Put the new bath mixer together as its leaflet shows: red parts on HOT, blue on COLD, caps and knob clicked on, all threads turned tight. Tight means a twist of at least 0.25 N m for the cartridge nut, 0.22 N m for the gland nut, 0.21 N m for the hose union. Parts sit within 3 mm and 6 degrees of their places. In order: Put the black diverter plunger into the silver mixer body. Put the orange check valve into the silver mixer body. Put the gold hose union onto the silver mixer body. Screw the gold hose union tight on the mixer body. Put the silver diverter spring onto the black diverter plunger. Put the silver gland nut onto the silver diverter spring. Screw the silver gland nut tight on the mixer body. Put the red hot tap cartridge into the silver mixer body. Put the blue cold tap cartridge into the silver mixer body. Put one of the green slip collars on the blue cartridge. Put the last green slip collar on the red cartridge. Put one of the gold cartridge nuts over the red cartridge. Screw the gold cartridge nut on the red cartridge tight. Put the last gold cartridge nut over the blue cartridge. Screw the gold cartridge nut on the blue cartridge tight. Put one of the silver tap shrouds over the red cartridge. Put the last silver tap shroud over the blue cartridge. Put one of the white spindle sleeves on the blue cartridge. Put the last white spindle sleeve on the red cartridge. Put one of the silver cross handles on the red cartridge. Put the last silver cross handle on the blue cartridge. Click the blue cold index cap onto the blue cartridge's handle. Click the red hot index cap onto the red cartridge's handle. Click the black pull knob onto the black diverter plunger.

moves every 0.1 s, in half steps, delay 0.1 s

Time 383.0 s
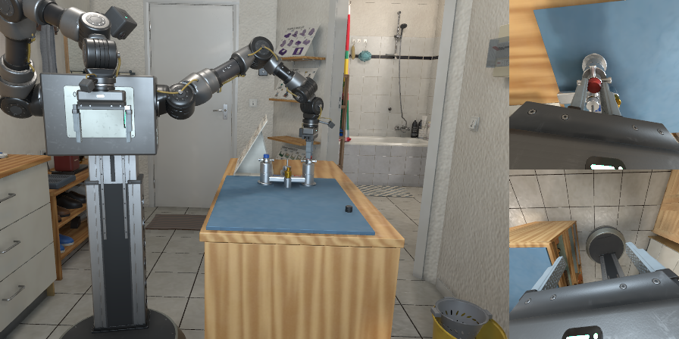C512 R407538511500600500402500481110e347448534 L562574672500600500468500405024e506470662

hold
L502502500500500500511
L500502498
hold
hold
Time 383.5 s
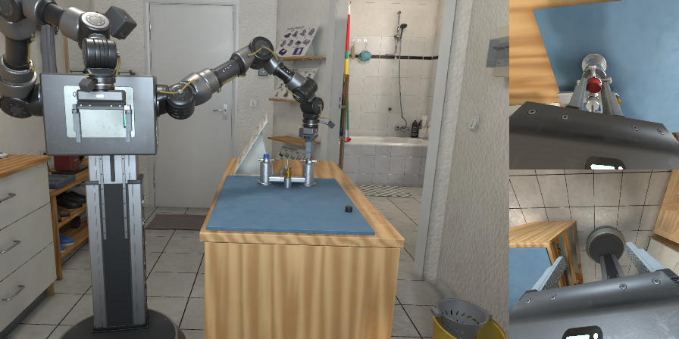C512 R407538511500600500402500481110e347448534 L562574672500600500468500405034e506470662

hold
L500488500
L500474498500500500509
L502462488
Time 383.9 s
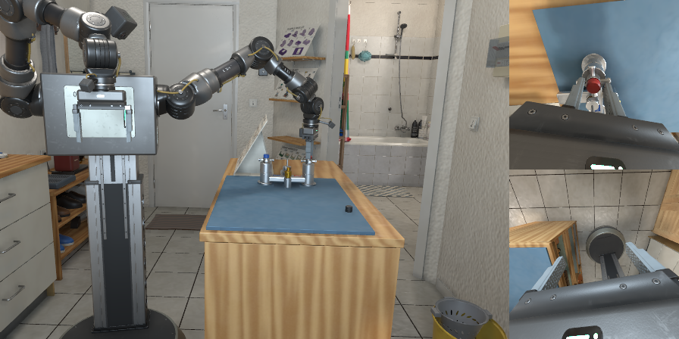C512 R407538511500600500402500481110e347448534 L563573672500600500468500405041e506470662

L506456471
L514470442
L522494412
L527518391
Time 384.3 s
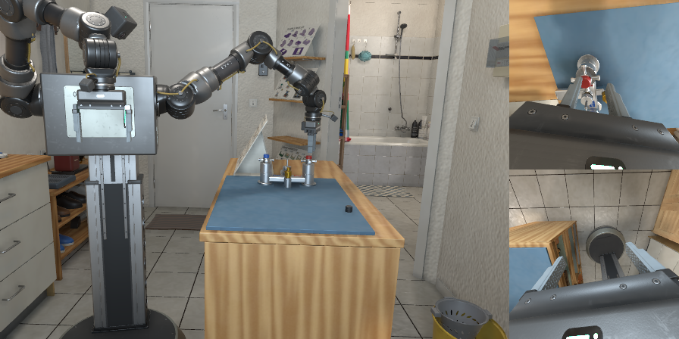C512 R407538511500600500402500481110e347448534 L564567665500600500468500405044e505465658

L531528387
L533530386
L531528387
L529526389
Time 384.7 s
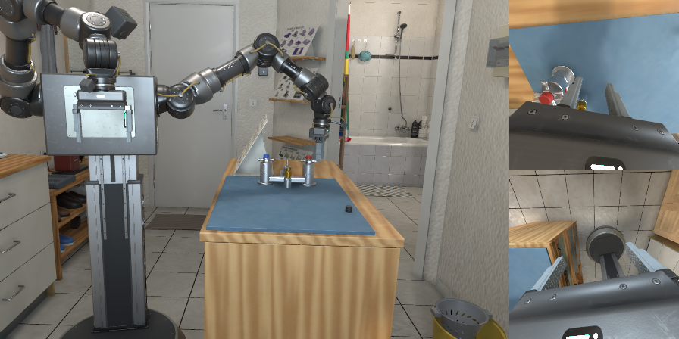C512 R408538511500600500402500481110e347448534 L570572643500600501468500405044e512468650

L529528387
L529528387
L529528387
L531528387
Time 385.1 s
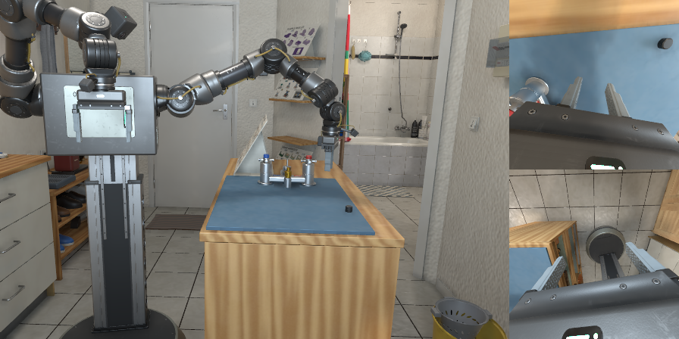C512 R407538511500600500402500481110e347448534 L575577622500600500468500405044e519474639

L531528387
L531528387
L529528387
L528528393
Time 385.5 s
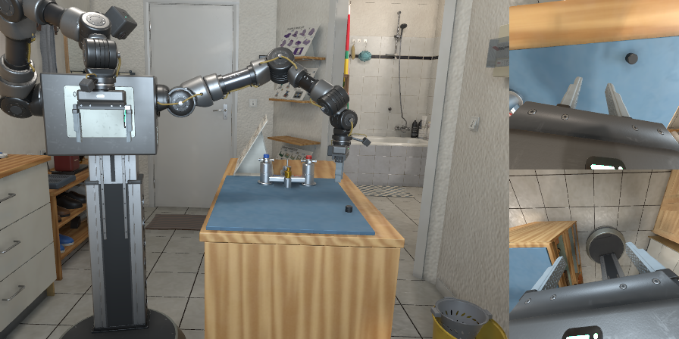C512 R407538511500600500402500481110e347448534 L581582603500600501468500405044e526482625

L525526402
L521528420
L514532442
L507532467
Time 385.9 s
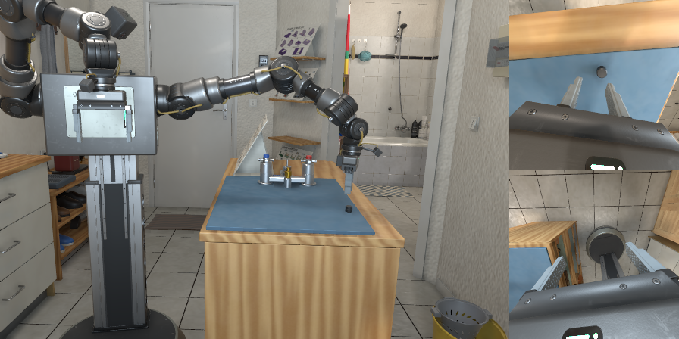C512 R407538511500600500402500481110e347448534 L586588584499600501468501405044e529491608

L504524483
L501512496
L500504500
hold
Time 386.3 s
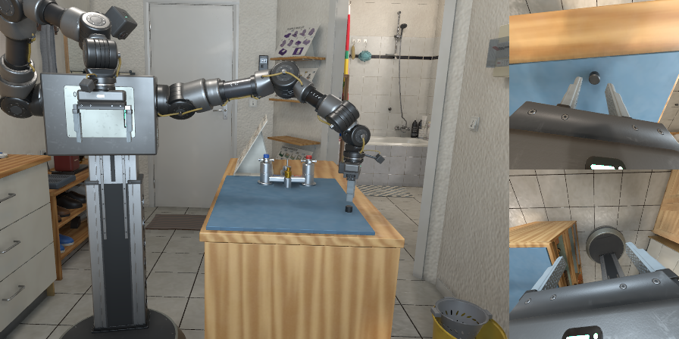C512 R407538511500600500402500481110e347448534 L586592581500600500468500405044e530495603

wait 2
L500502500
L500510500
L498518500
L498530500
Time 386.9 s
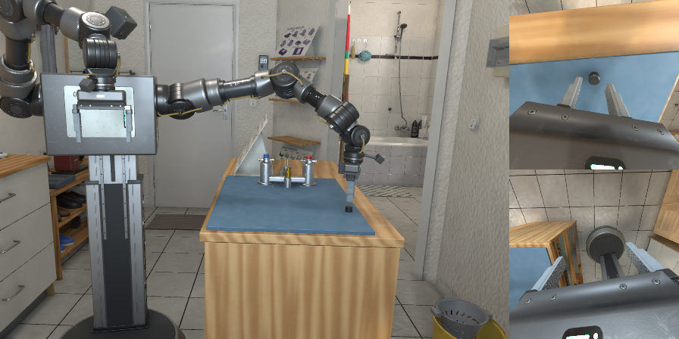C512 R407538511500600500402500481110e347448534 L586593580500600500468500405044e530495603

L498538500
L498538500
L500530500
L500520500
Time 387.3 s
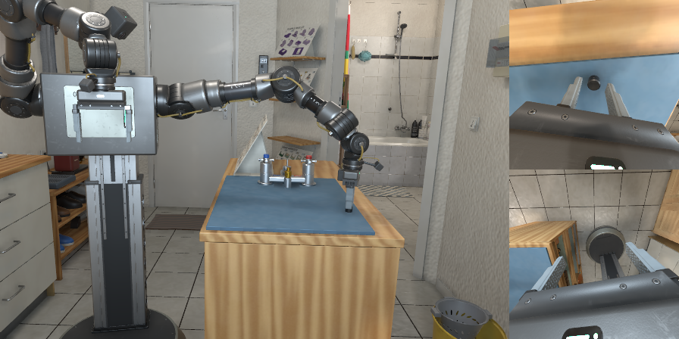C512 R407538511500600500402500481110e347448534 L586599580500600500468500405044e531499603

L500510500
L498504500
hold
L498500498500500500460
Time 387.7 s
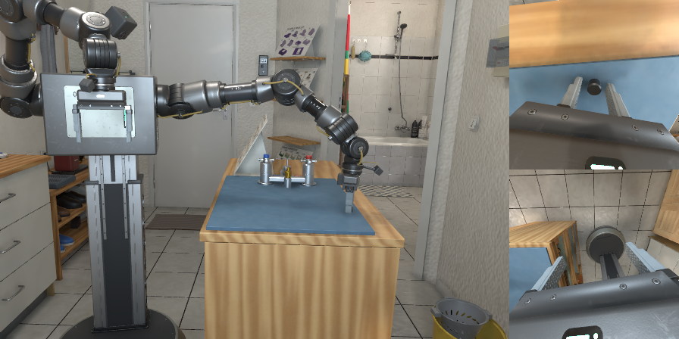C512 R407538511500600500402500481110e347448534 L586602580500600500468500405044e531501602

L500500500500500500460
L500500500500500500460
L500498500500500500460
hold
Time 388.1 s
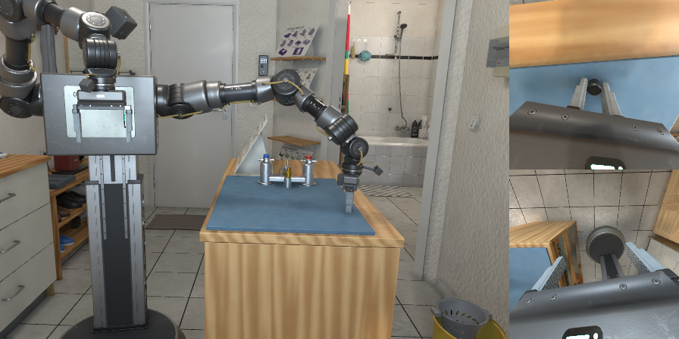C512 R407538511500600500402500481110e347448534 L586602580500600500468500405023e531501602

hold
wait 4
L498486502
L497470506
L491454519
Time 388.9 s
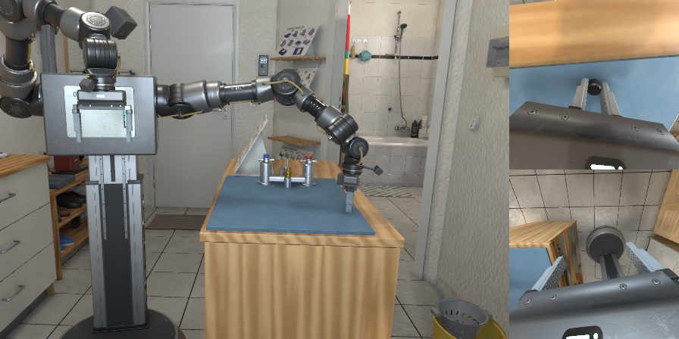C512 R407538511500600500402500481110e347448534 L586602580500600500468500405023e531501602

L481450537
L468456559e492448570
L462466574e486442573
L457472587e480434571
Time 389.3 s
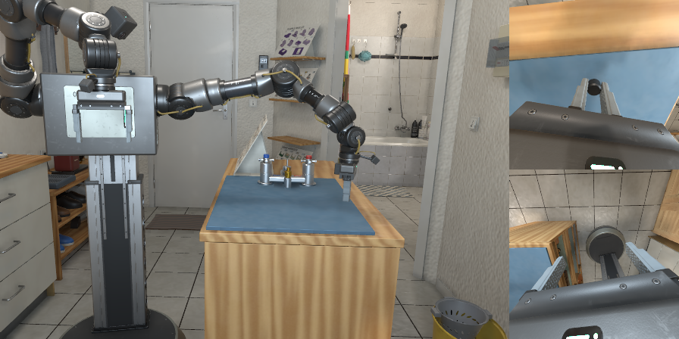C512 R407538511500600500402500481110e347448534 L583593586500600500468500405023e530493611

L454472593
L447470600
L446468604
L448468604
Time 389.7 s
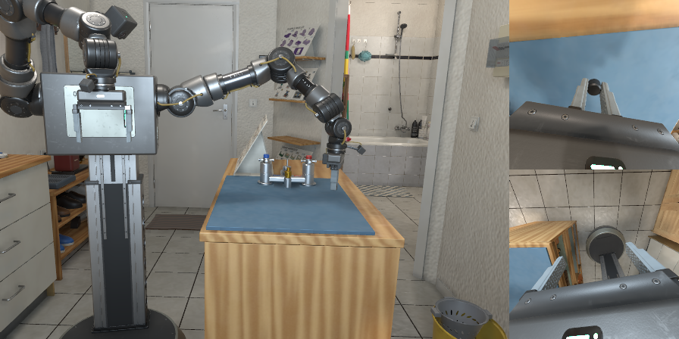C512 R407538511500600500402500481110e347448534 L575588603500600500468500405023e525481626

L448468604
L450468602
L450468604
L450468604
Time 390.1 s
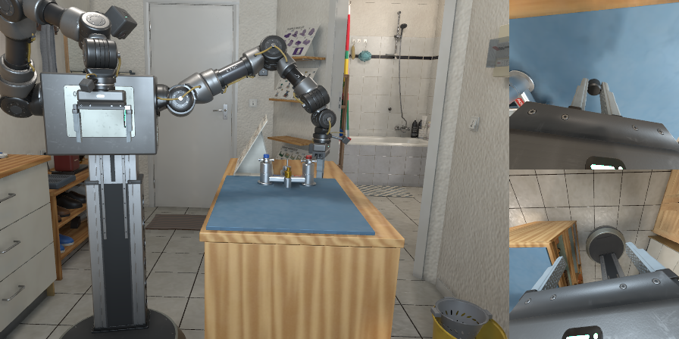C512 R407538511500600500402500481110e347448534 L565582623500600500468500405023e518470638

L448468602
L448468602
L448468602
L449468602
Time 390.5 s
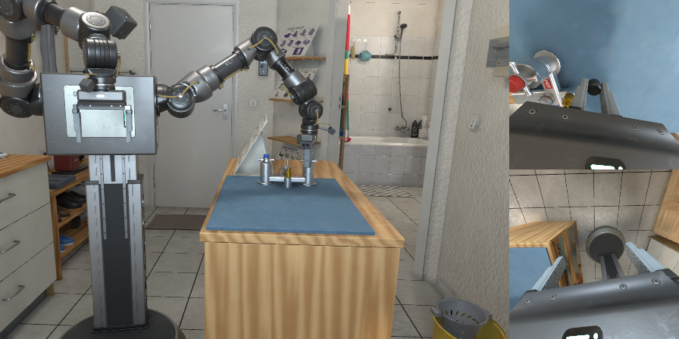C512 R407538511500600500402500481110e347448534 L556576642500600500468500405023e508461648

L449468602
L451472598
L456474589
L462484574
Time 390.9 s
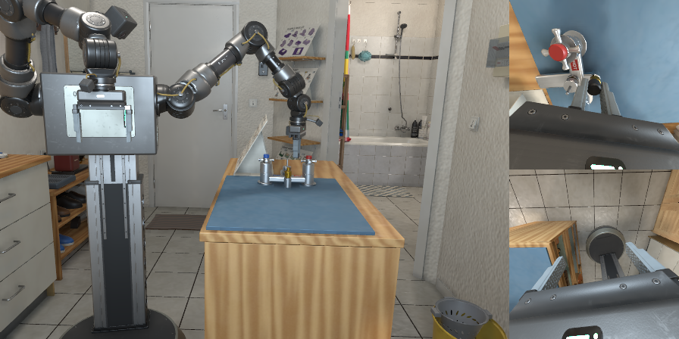C512 R407538511500600500402500481110e347448534 L547571661500600500468500405023e498456656

L470496559
L479508541
L489516526
L495518511
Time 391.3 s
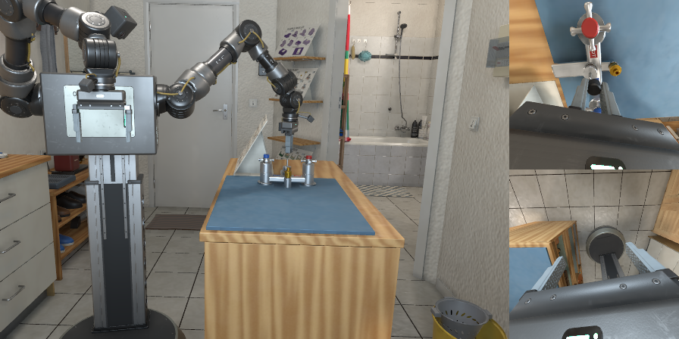C512 R407538511500600500402500481110e347448534 L541569673500600500468500405023e493455661

L498514502
L498508500
L498504500
hold
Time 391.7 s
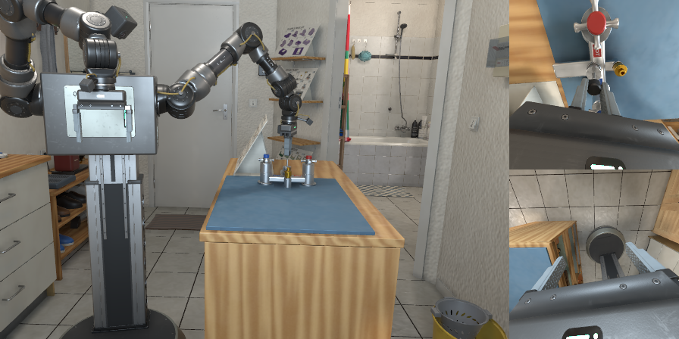C512 R407538511500600500402500481110e347448534 L540572675500600500468500405023e494456663

hold
L500500500
hold
L500500500
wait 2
L500500500
L502504502
L502508502
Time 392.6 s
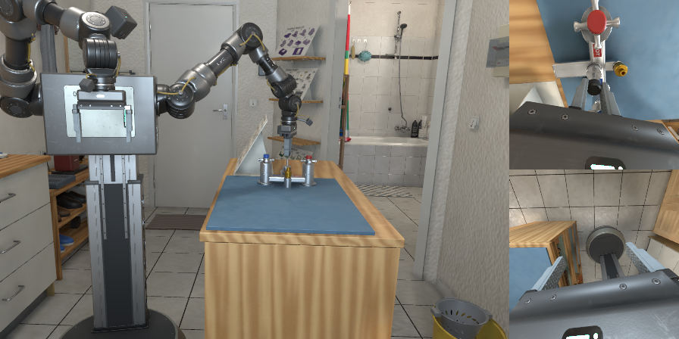C512 R407538511500600500402500481110e347448534 L540572675500600500468500405023e494456663

L502510502
L500512500
L500512500
L498514498
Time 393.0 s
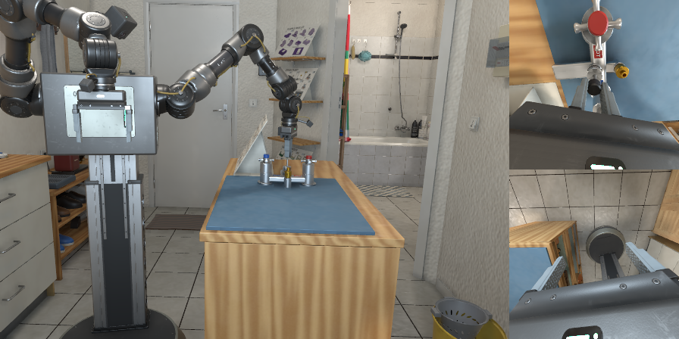C512 R407538511500600500402500481110e347448534 L540574675500600500468500405023e495458663

L498512498
L498514500
L500512500
L500512500
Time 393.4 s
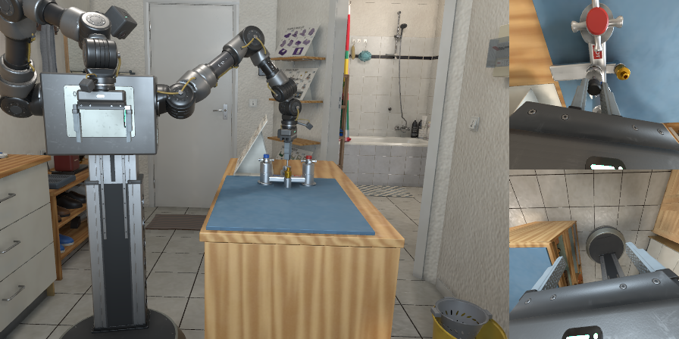C512 R407538511500600500402500481110e347448534 L540577675500600500468500405023e496459664

L500512500
L500512500
L500514500
L500516500
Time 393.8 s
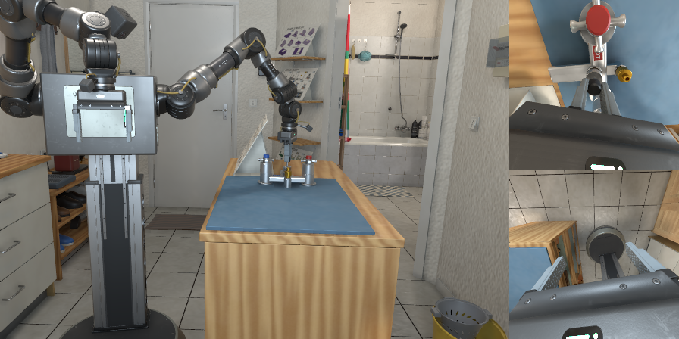C512 R407538511500600500402500481110e347448534 L540579675500600500468500405023e497461664

L500520500
L500522500
L502502502
hold
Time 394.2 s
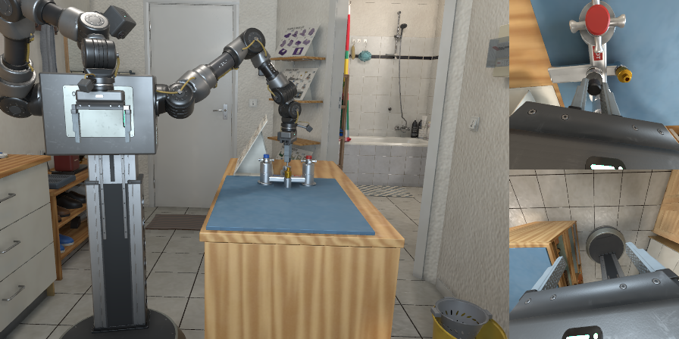C512 R407538511500600500402500481110e347448534 L540579675500600500468501405023e498461664

hold
hold
hold
hold
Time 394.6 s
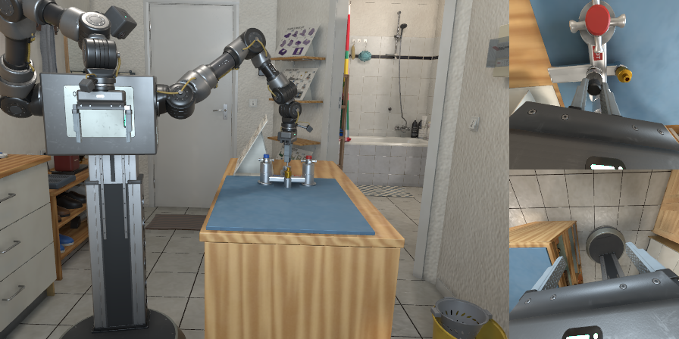C512 R407538511500600500402500481110e347448534 L540579675500600500468500405023e497461664

L500502502500500500511
L498502502
hold
hold
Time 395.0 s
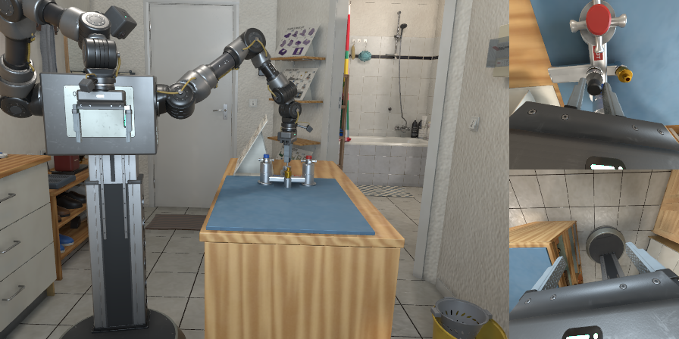C512 R407538511500600500402500481110e347448534 L540579675500600500468500405034e497461664

L500494498
L500480498
L499464496500500500540
L500446488500500500540
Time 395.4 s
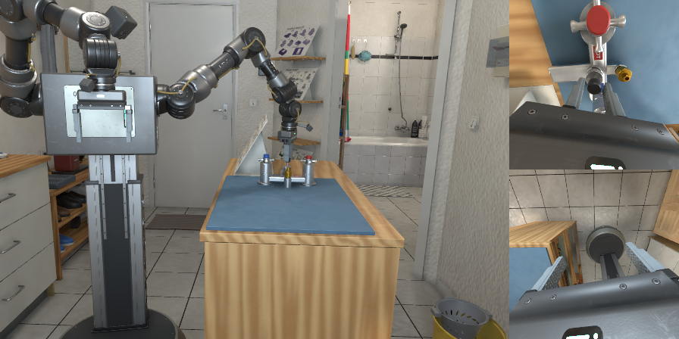C512 R407538511500600500402500481110e347448534 L540578675500600500468500405034e497460664

L502438471500496500540
L505444437500492500528
L505458404500488500500
L498470383500486500500
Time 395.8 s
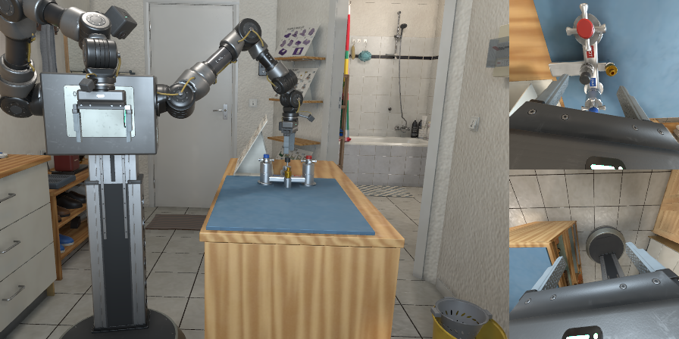C512 R407538511500600500402500481110e347448534 L541567668500600500471500404090e493453660

L487474381500484500500
L474476384500484500500
L463478392498486500500e486478484
L456478403498488500500e480500529
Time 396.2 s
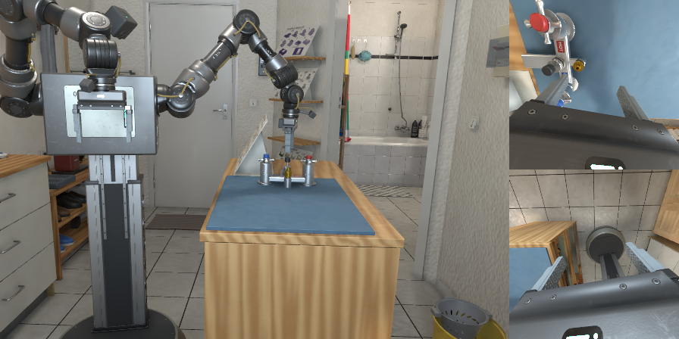C512 R408538511500600500402500481110e347448534 L538562645500600501481501402090e492447651

L459476421498490500500e480520559
L471472448498492500500e483530567
L482472470e489526552
L490482487500498502500e494518531
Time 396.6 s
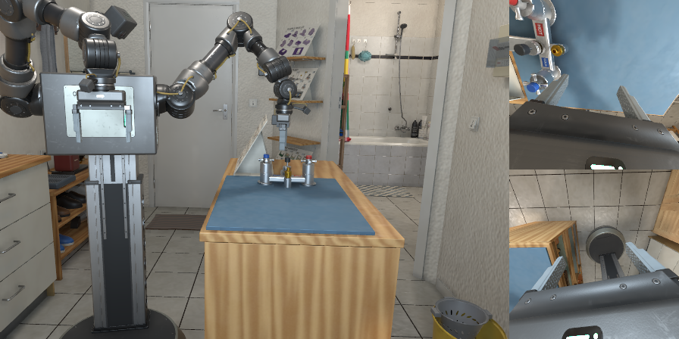C512 R407538511500600500402500481110e347448534 L532558633500600500487500401090e488448659

L495492495
hold
hold
hold
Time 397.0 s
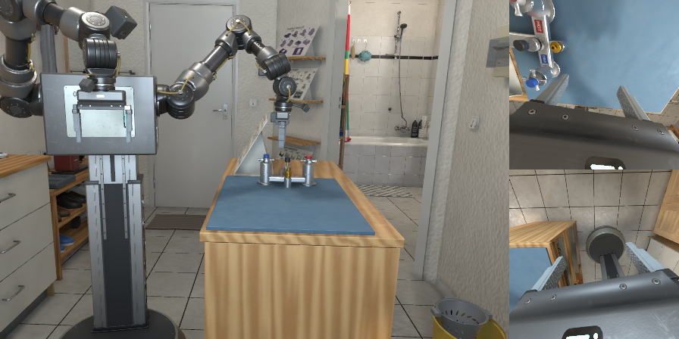C512 R407538511500600500402500481110e347448534 L530556631500600500488500401090e488451663

hold
hold
L500500500
hold
